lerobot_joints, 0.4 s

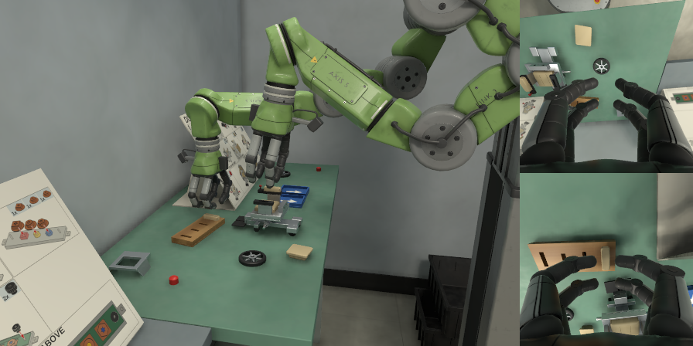R joints -24 25 39 28 142 114 -98, 575 25 851, -2 -1 -100, -10 -99 1, 23, tips 18 -20 131, 18 19 131, -18 20 131, -18 -20 131. L joints -5 -56 88 93 63 -155 -20, 375 182 999, 17 3 -99, -1 100 3, 23, tips 19 20 147, 18 -20 147, -18 -20 147, -18 19 146. Torso joints 735. Base. Camera 119 918 1245, 32 -90 -29, -94 -34 -1
{"right_j1.pos": -24.2, "right_j2.pos": 25.4, "right_j3.pos": 38.6, "right_j4.pos": 28.1, "right_j5.pos": 142.4, "right_j6.pos": 114.1, "right_j7.pos": -97.6, "right_grip.pos": 18, "right_thumb_x.pos": 18.4, "right_thumb_y.pos": -19.6, "right_thumb_z.pos": 131.0, "right_index_x.pos": 18.4, "right_index_y.pos": 19.0, "right_index_z.pos": 130.7, "right_middle_x.pos": -18.4, "right_middle_y.pos": 19.7, "right_middle_z.pos": 131.0, "right_ring_x.pos": -18.4, "right_ring_y.pos": -19.5, "right_ring_z.pos": 130.6, "left_j1.pos": -5.4, "left_j2.pos": -55.9, "left_j3.pos": 87.6, "left_j4.pos": 93.0, "left_j5.pos": 62.7, "left_j6.pos": -154.6, "left_j7.pos": -19.8, "left_grip.pos": 19, "left_thumb_x.pos": 18.6, "left_thumb_y.pos": 19.6, "left_thumb_z.pos": 146.6, "left_index_x.pos": 18.4, "left_index_y.pos": -19.8, "left_index_z.pos": 146.6, "left_middle_x.pos": -18.4, "left_middle_y.pos": -19.7, "left_middle_z.pos": 147.1, "left_ring_x.pos": -18.4, "left_ring_y.pos": 19.3, "left_ring_z.pos": 146.1, "t1.pos": 735.1, "forward.pos": 0.0, "left.pos": 0.0, "turn_left.pos": 0.0}

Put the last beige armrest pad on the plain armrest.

{"right_j1.pos": -24.3, "right_j2.pos": 25.4, "right_j3.pos": 36.2, "right_j4.pos": 29.1, "right_j5.pos": 144.1, "right_j6.pos": 110.3, "right_j7.pos": -95.8, "right_grip.pos": 18, "right_thumb_x.pos": 18.4, "right_thumb_y.pos": -19.5, "right_thumb_z.pos": 131.0, "right_index_x.pos": 18.4, "right_index_y.pos": 19.8, "right_index_z.pos": 130.1, "right_middle_x.pos": -18.4, "right_middle_y.pos": 20.4, "right_middle_z.pos": 130.4, "right_ring_x.pos": -18.4, "right_ring_y.pos": -19.3, "right_ring_z.pos": 130.6, "left_j1.pos": -5.4, "left_j2.pos": -55.8, "left_j3.pos": 87.7, "left_j4.pos": 92.8, "left_j5.pos": 62.8, "left_j6.pos": -154.6, "left_j7.pos": -19.8, "left_grip.pos": 19, "left_thumb_x.pos": 18.5, "left_thumb_y.pos": 19.6, "left_thumb_z.pos": 146.7, "left_index_x.pos": 18.4, "left_index_y.pos": -20.1, "left_index_z.pos": 146.9, "left_middle_x.pos": -18.4, "left_middle_y.pos": -19.6, "left_middle_z.pos": 147.1, "left_ring_x.pos": -18.4, "left_ring_y.pos": 19.3, "left_ring_z.pos": 146.1, "t1.pos": 735.0, "forward.pos": 0.0, "left.pos": 0.0, "turn_left.pos": 0.0}
